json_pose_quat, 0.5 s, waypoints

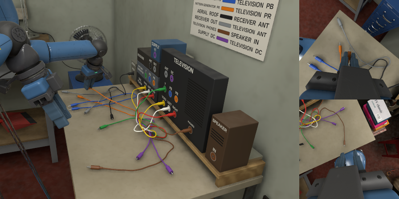R 257 -138 980, 41 -11 -91, -26 -96 0, 27. L 406 401 840, -19 37 -91, 89 46 1, 11. Base. Camera 235 -730 1308, 36 83 -43, 92 -38 5
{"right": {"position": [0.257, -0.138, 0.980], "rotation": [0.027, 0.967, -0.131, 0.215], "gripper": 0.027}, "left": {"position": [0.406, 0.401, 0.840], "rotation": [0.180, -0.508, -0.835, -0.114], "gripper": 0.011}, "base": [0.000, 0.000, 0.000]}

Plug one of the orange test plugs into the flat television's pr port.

{"right": {"position": [0.257, -0.139, 0.980]}, "left": {"position": [0.445, 0.296, 0.883], "rotation": [0.153, -0.716, -0.660, -0.168], "gripper": 0.000}}
